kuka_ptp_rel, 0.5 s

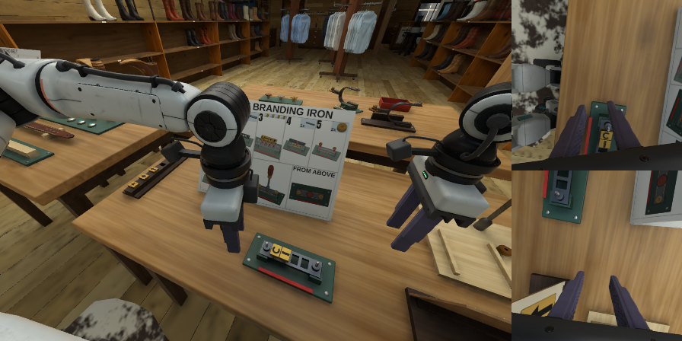R joints 97 43 -87 103 -83 97 -27, 450 -187 98, 0 0 -100, 100 -5 0, 45. L joints 112 40 -99 125 106 -85 5, 340 131 99, 1 0 -100, 98 21 1, 38. Torso joints 243. Base. Head 18 39. Camera 151 27 443, 74 24 -63, 31 -95 0

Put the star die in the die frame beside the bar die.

R: PTP_REL {A1 0.11, A2 0.23, A3 0.08, A4 0.33, A5 0.08, A6 0.15, A7 0.11}
L: PTP_REL {A1 0.02, A2 0.20, A3 0.01, A4 0.15, A5 -0.02, A6 0.03, A7 -0.03}
SET_base({forward -5.9, left -0.1, turn_left 2.79})
